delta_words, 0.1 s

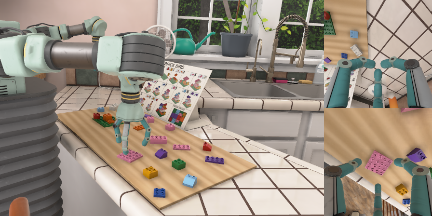R -90 385 856, 0 100 0, 79 0 -61, 85, tips 0 -51 146, 44 25 147, -44 25 147. L -330 248 1474, 0 100 0, -94 0 35, 14, tips 0 15 133, 13 -8 133, -13 -7 132. Base. Camera 442, 1 28 96, 100 -5 0

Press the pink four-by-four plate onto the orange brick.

R away 1 open 1t500501500i500500500m500500500 L right 0 tipaway 0 open 1t500500500i500500500m500500500 B500500500
